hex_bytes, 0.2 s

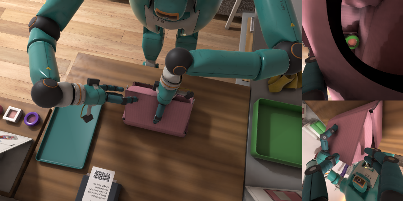R -88 635 287, 73 63 26, -65 54 54, 61, tips 0 -42 146, 12 37 147, -12 36 147. L 17 709 267, -22 95 -21, -18 -26 -95, 62, tips 0 42 146, 12 -38 147, -12 -36 146. Base. Camera 817, -1 92 39, 100 1 0

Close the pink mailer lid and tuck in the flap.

7FE81F8938008008008E380084F8018008008008008037FF800800800800800800857800800800800800800800800800800800800
